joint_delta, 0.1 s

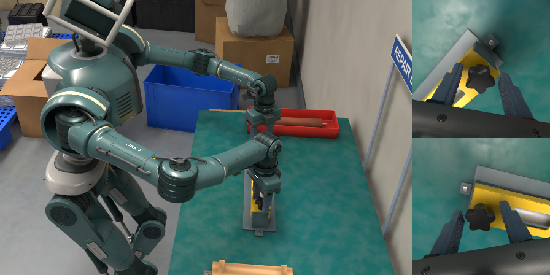R joints 85 31 -95 80 -93 82 -157, 533 -161 903, 0 -1 -100, -45 89 -1, 50. L joints 67 28 -67 79 -112 97 165, 538 159 903, 1 0 -100, 87 50 1, 50. Torso joints 410. Base. Camera 450 -1125 1827, -7 81 -59, 100 8 0

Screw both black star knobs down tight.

R500498500499500501496500 L499500501499500501507500 B500500500
